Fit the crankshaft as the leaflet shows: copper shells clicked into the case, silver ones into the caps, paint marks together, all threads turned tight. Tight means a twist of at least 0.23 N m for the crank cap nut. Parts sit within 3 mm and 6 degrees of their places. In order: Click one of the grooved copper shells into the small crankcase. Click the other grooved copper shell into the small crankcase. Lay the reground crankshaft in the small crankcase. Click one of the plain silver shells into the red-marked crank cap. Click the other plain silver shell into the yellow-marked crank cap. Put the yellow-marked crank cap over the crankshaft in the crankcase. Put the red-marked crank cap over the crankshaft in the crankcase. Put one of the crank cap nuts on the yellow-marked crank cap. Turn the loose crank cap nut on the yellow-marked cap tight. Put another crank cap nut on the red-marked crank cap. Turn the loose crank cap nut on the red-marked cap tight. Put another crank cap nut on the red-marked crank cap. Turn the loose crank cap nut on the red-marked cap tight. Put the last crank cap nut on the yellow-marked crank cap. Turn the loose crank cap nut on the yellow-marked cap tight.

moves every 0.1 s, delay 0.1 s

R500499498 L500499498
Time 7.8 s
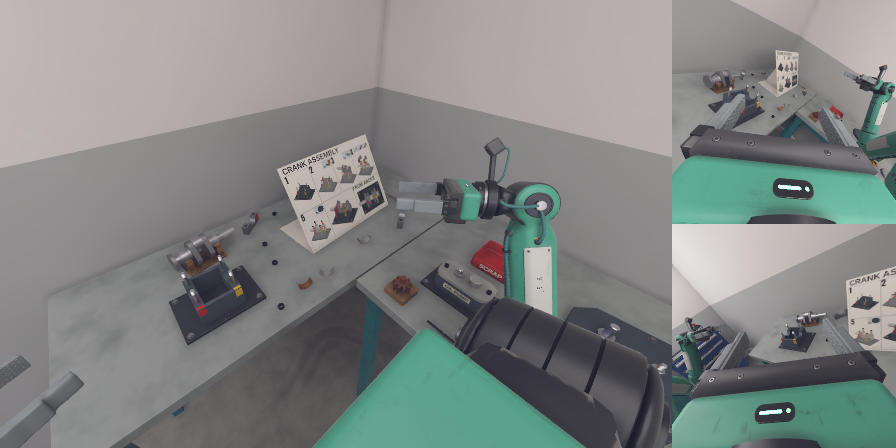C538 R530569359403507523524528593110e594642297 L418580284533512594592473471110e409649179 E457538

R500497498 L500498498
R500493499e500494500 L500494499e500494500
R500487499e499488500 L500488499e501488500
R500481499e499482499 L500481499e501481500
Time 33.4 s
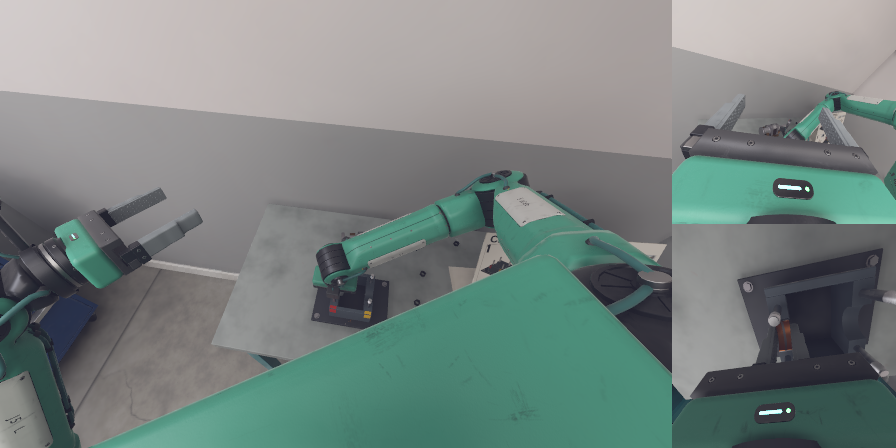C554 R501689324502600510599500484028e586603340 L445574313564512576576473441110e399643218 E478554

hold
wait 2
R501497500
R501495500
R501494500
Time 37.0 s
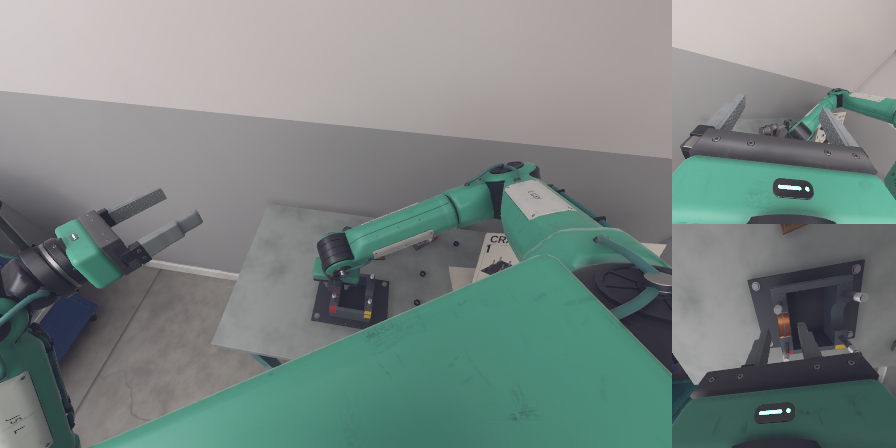C554 R501676325499599511599502489040e589599341 L445574313564512576576473441110e399643217 E478554

R505465503506474506500
R507467503507469507500
R510469503507467507500e533469497
R512471502507467508500e537467493
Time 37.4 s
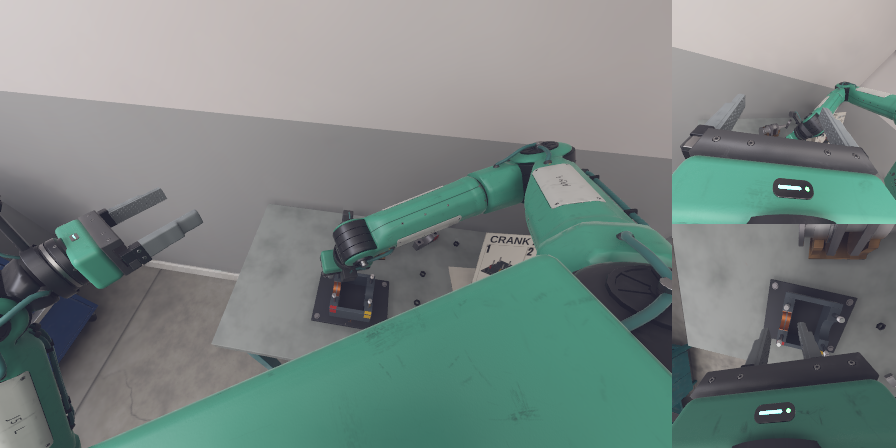C554 R503662327485597517595510528040e598588342 L445574313564512576576473441110e399643217 E478554

R514472502507467508500e541468487
R517474501507467508500e543468481
R520476500508467508500
R522479498508467508500
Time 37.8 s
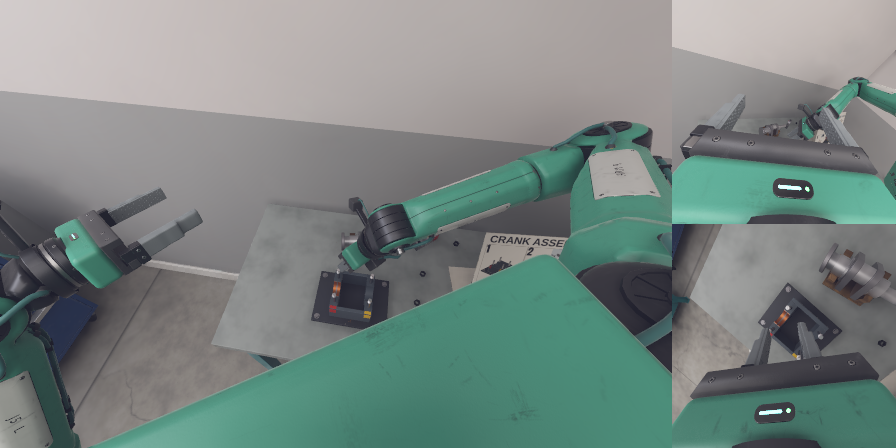C554 R510651328466593515570515570040e614574337 L445574313564512576576473441110e399643218 E478554

R524482496507467508500
R525484496507467508500
R525487495507469507500
R525489493507470507500
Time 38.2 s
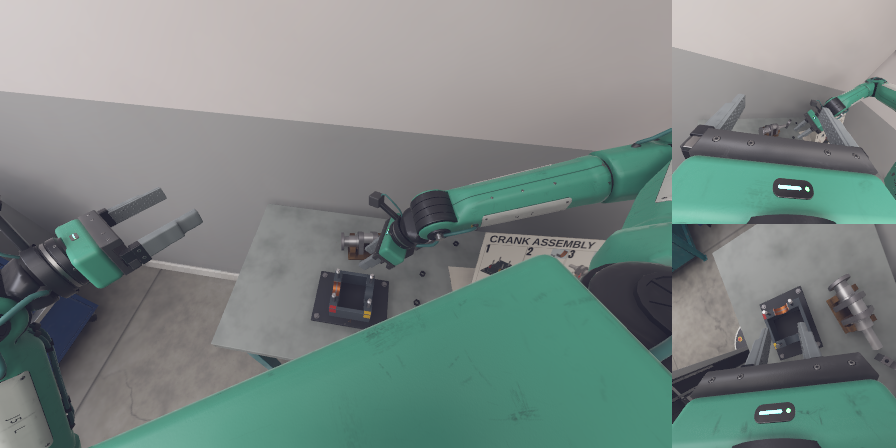C554 R520644327450586504529512595040e632563324 L444574313564512576576473441110e398643218 E478554

R525492491507470507500
R525494489507470507500
R520496488506475506500
R513497490504482504500
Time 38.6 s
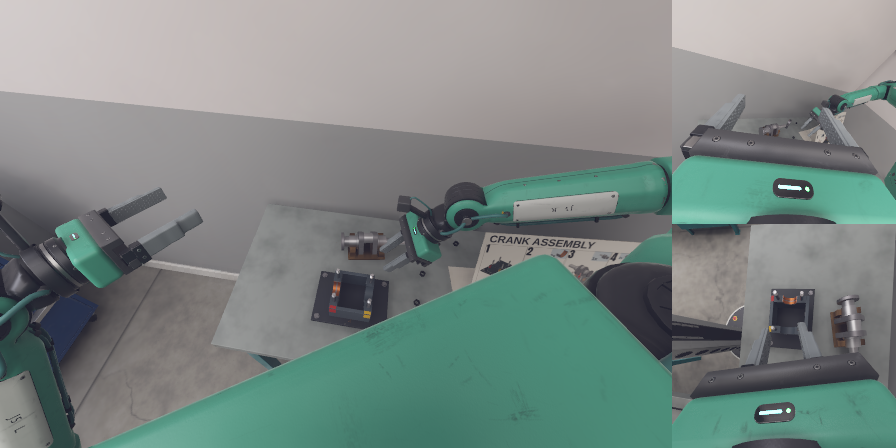C554 R530641324442581490488504599040e643558309 L444574313564512576576473441110e398643218 E478554

R507498494502489502500
R502499497
hold
hold
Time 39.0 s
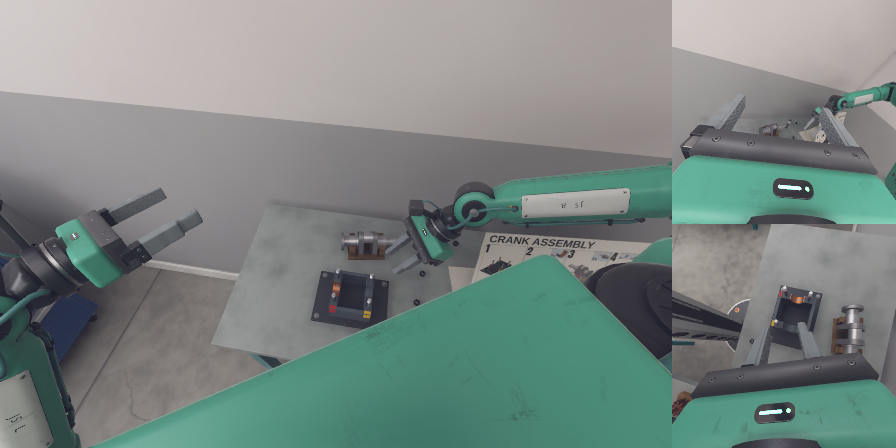C554 R533640322441580485475500597040e646557305 L444574314564512576576473441110e398643218 E478554

hold
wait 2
R499500498
hold
hold
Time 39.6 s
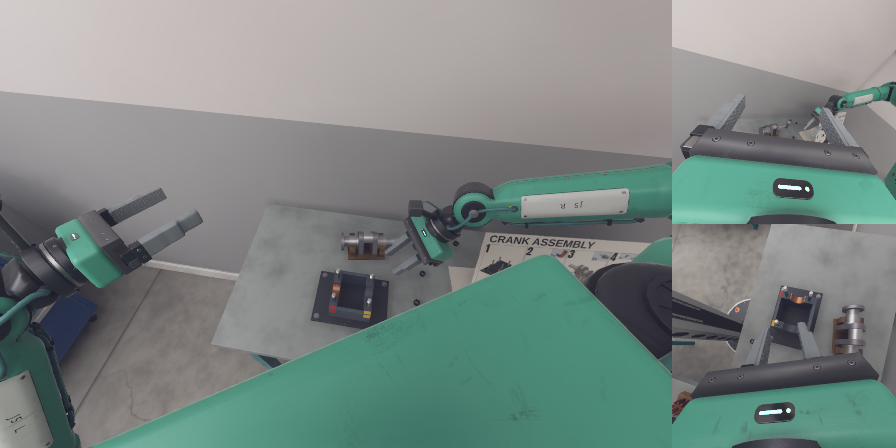C554 R533640322442580485475501597040e646557305 L444574313564512576576473441110e398643218 E478554

R500499498
B500501495
B501504484
B501507469
B502510455
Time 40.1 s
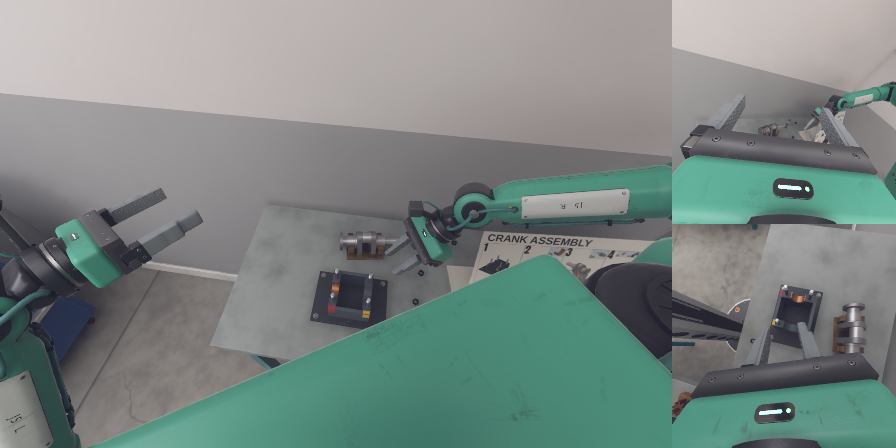C554 R533640322442580485475501597040e645557305 L444574313564512576576473441110e398643218 E478554

B502513443
B503516434
B503517428
B504518424
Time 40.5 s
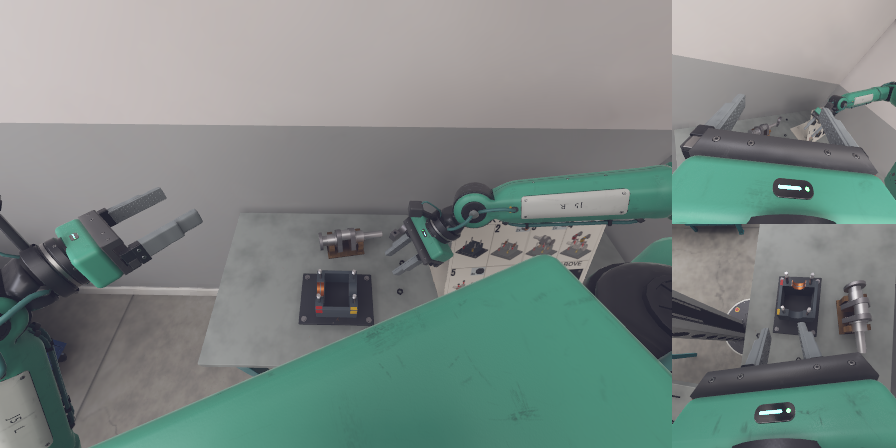C554 R533640322442580485475501597040e645557305 L444574313564512576576473441110e398643218 E478554

B503518424
B503517427
B503515432
B503513443
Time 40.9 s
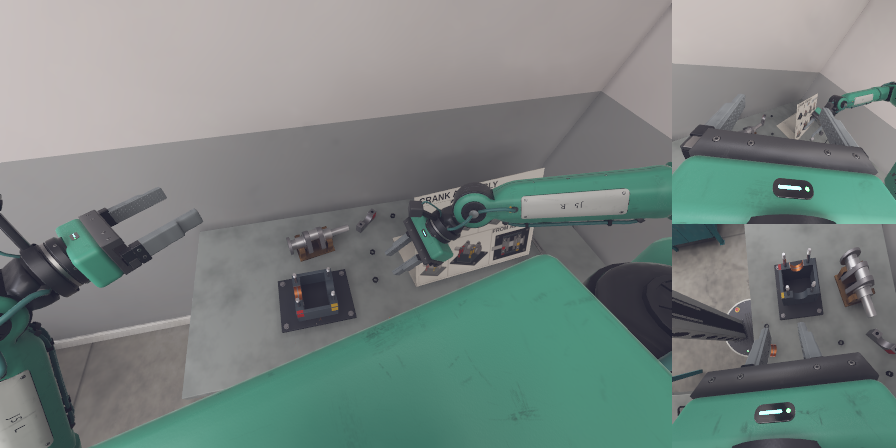C554 R533640322442580485475501597040e646557305 L444574314564512576576473441110e399643218 E478554

B502511454
B501508468
B500504483
hold
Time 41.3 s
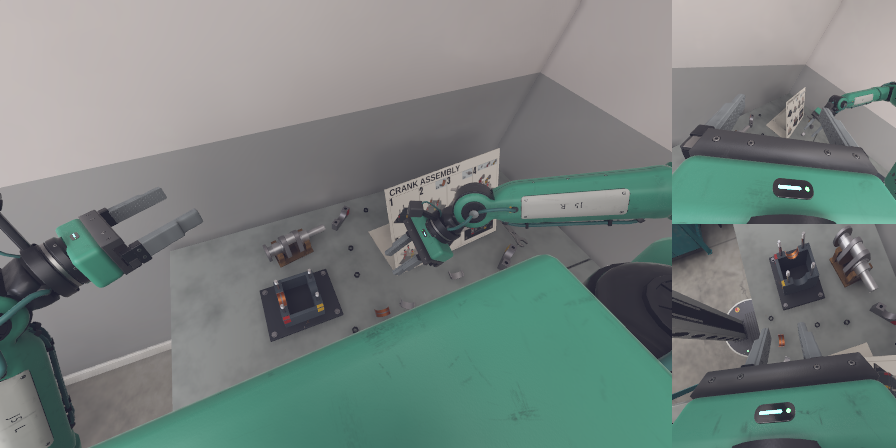C554 R533640322442580485475501597040e646557305 L444574314564512576576473441110e399643218 E478554

hold
hold
hold
hold
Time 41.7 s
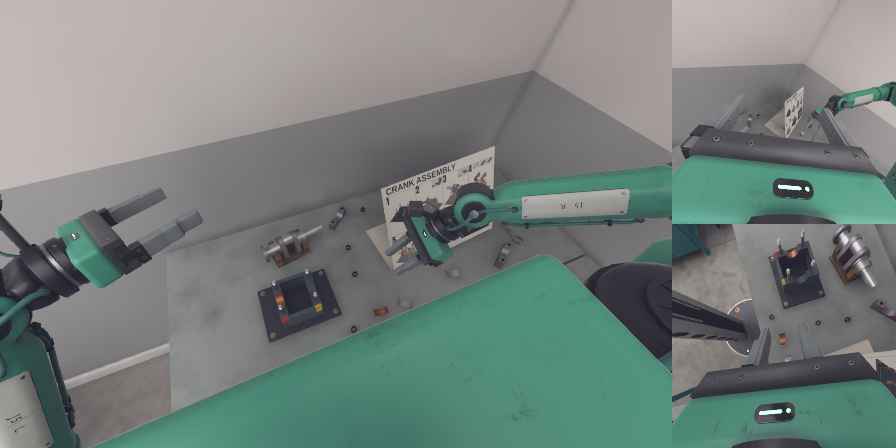C554 R533640322442580485475501597040e645557305 L444574313564512576576473441110e398643218 E478554

hold
L499500498
R500503498e499504501 L500503498e500504501
R500510499e499511501 L500510498e500510501
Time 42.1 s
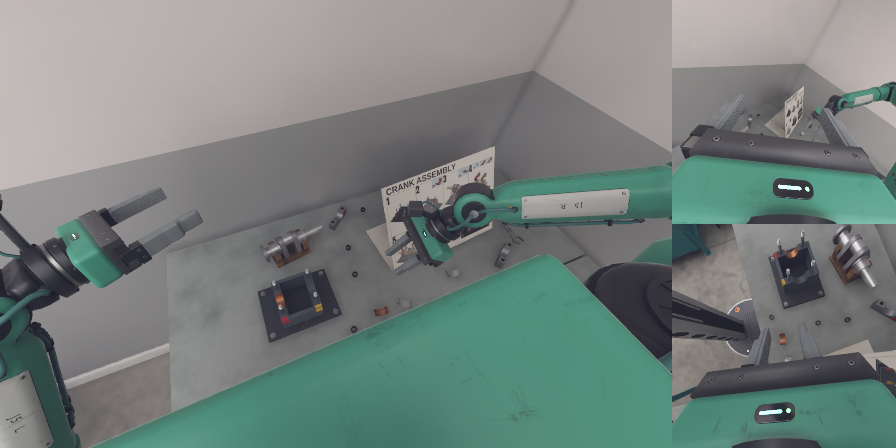C554 R533640322442580485475501597040e646557305 L444574313564512576576473441110e399643218 E478554

R499517499e499518501 L500517498e500518501
R499522499e499522502 L499522499e501522499
R499527498e498523504 L499527499e503524495
R500525498e499522503 L499525498e502522496
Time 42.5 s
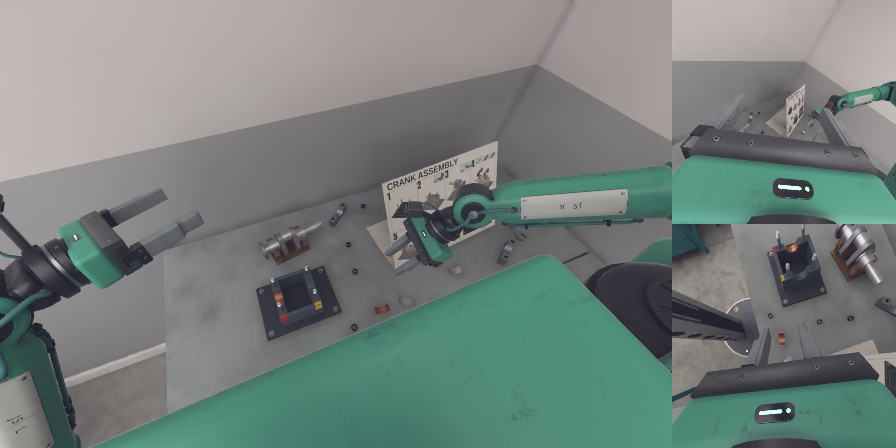C554 R533641322442580485475501597040e645557305 L444575313564512576576473441110e399643217 E478554

R500521499e499522501 L499522498e500521499
R500519499e500521500 L499519498e499520501
R500519498e500521500 L500518498e499520503
R499519499e500521501 L500519498e499521503
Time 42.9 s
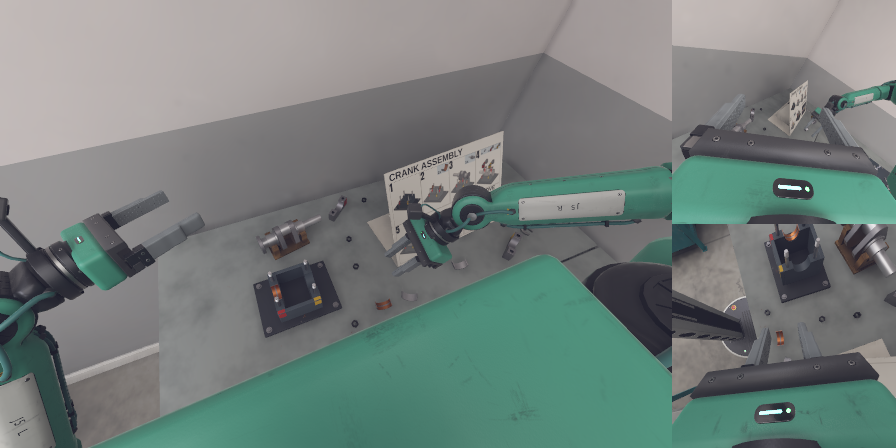C554 R533642322442580485475501597040e645557306 L444576314564512576576473441110e399643216 E478554

R499520499e499522501 L500521499e499522502
R499521499e499523501 L499522499e500522501
R500522498e499523501 L499522498e500522500
R500522498e500522501 L499521498e500522500
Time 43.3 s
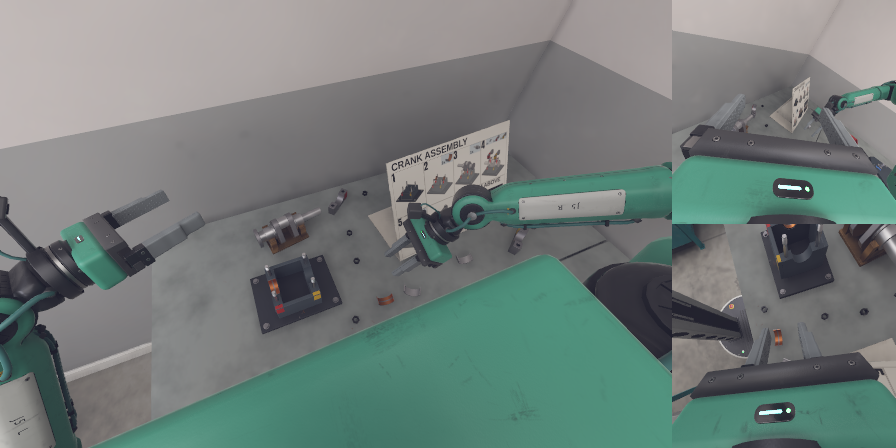C554 R533642322442580485475501597040e645557306 L444576314564512576576473441110e399643216 E478554

R500520499e500522501 L500520498e499521502
R500515499e501521499 L499515499e497520507
R499509499e501515498 L499509498e497515508
L499503498e498506505
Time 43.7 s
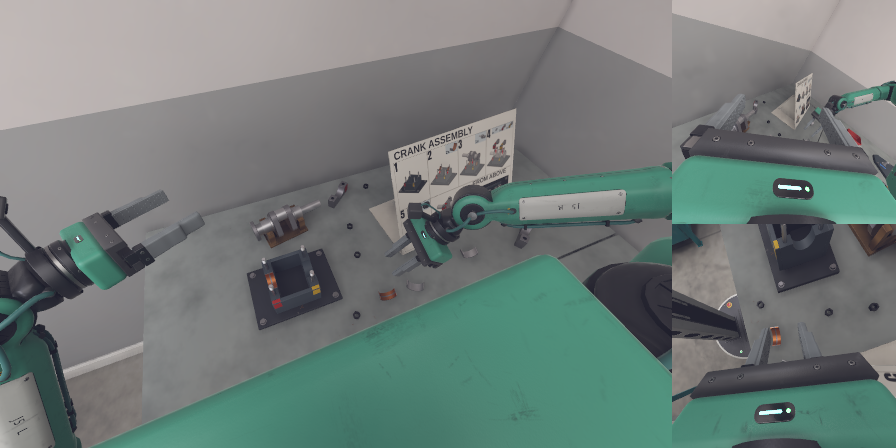C554 R533641322442580485475501597040e645557305 L444575314564512576576473441110e399643217 E478554

L500500498
hold
hold
hold
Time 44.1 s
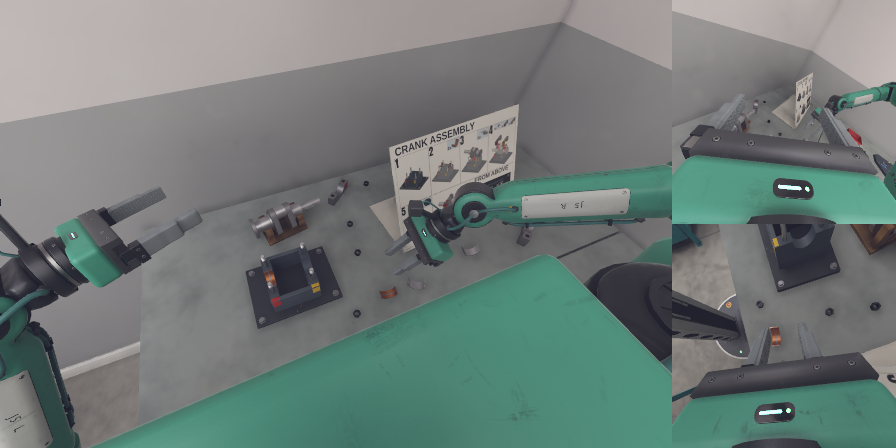C554 R533640322442580485475501597040e646557305 L444574313564512576576473441110e398643218 E478554

R502501493501500498500
R504504488501500496500
R506515483502500493500
R507527481502501491500
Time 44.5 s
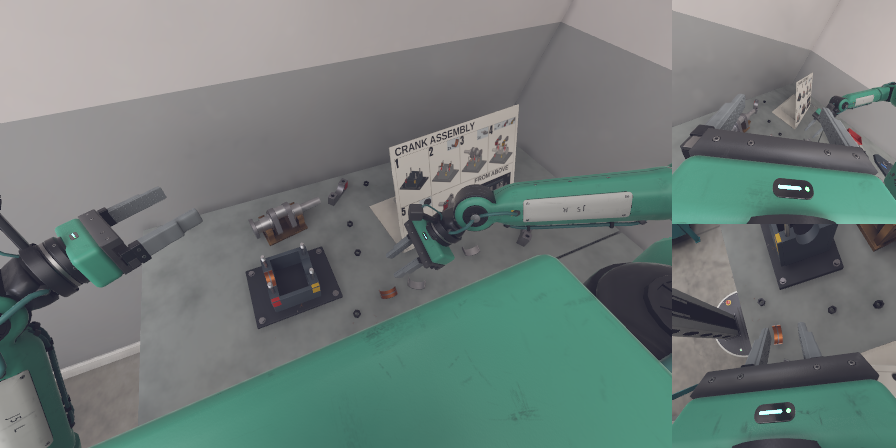C554 R534641320444581485475500597040e646557304 L444574313564512576576473441110e398643218 E478554

R506535485502501491500
R504534492502500493500
R502525496
R501514498501500498500
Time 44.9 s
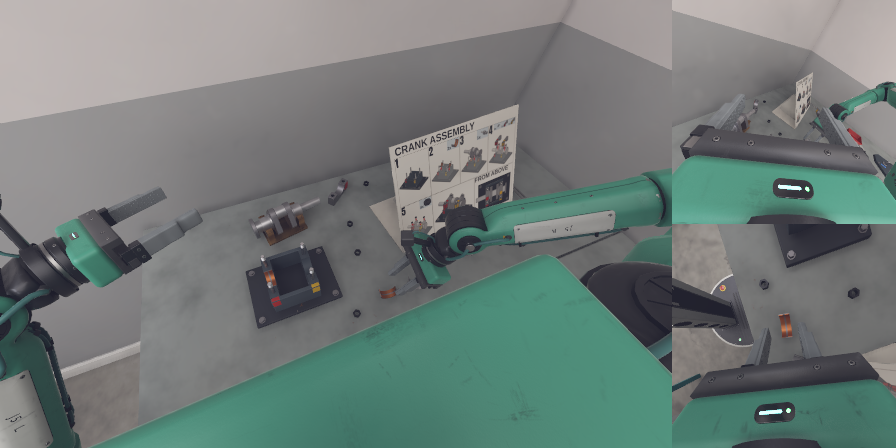C554 R536654314453588488476500597040e643560310 L444574314564512576576473441110e398643218 E478554

R500505498
R500501498
hold
hold
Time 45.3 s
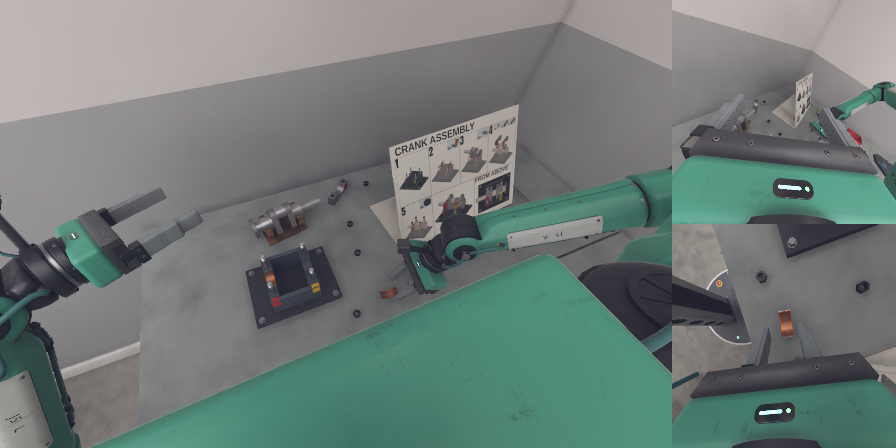C554 R536658314455588489476500597040e641561312 L444574313564512576576473441110e398643218 E478554

hold
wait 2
R499499500
hold
hold
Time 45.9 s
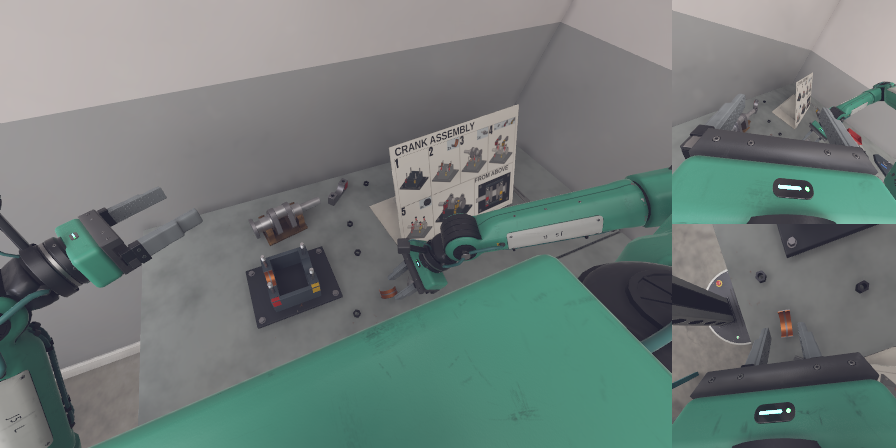C554 R536658314455588489476500597040e641561312 L444574313564512576576473441110e398643218 E478554

hold
R499505498
R497511498500501500500
R496518499
R495520500500501500500
